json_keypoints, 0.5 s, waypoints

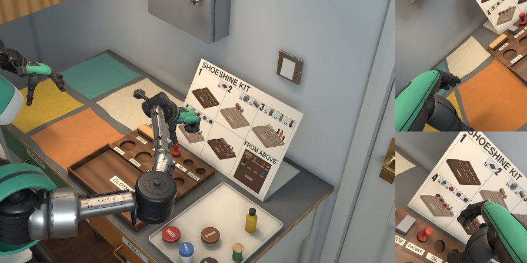R 637 -60 141, 6 1 -100, 100 6 6, 58, tips 15 11 124, 24 83 125, 7 83 126, -10 40 66, -22 39 60. L 379 317 213, 0 0 -100, -100 0 0, 96, tips 15 12 123, 21 -106 124, 4 -106 125, -13 -107 122, -28 -104 102. Base. Camera -139 -981 1172, 51 57 -65, 74 -67 1
{"right": {"points": [628.8, -60.7, 260.9, 597.9, -62.3, 138.6, 675.2, -57.5, 143.6], "thumb": [14.6, 10.8, 124.4], "index": [23.9, 83.5, 125.4], "middle": [6.6, 83.3, 125.6], "ring": [-10.1, 40.0, 66.0], "little": [-21.5, 38.8, 59.6]}, "left": {"points": [379.0, 317.0, 332.6, 321.0, 316.8, 212.6, 437.0, 316.8, 212.5], "thumb": [15.0, 12.0, 123.1], "index": [21.1, -105.7, 124.2], "middle": [3.9, -106.2, 125.3], "ring": [-12.6, -106.9, 121.5], "little": [-28.1, -104.4, 102.2]}, "base": [0.0, 0.0, 0.000]}

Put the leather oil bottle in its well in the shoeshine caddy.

{"right": {"points": [616.7, -254.6, 265.8, 581.4, -255.7, 144.7, 659.3, -253.3, 147.1], "thumb": [14.6, 10.6, 124.4], "index": [23.9, 83.6, 125.4], "middle": [6.5, 83.4, 125.6], "ring": [-10.2, 40.0, 65.9], "little": [-21.3, 38.7, 59.7]}, "left": {"points": [379.0, 316.5, 332.4, 321.0, 316.5, 212.4, 437.0, 316.5, 212.4]}}
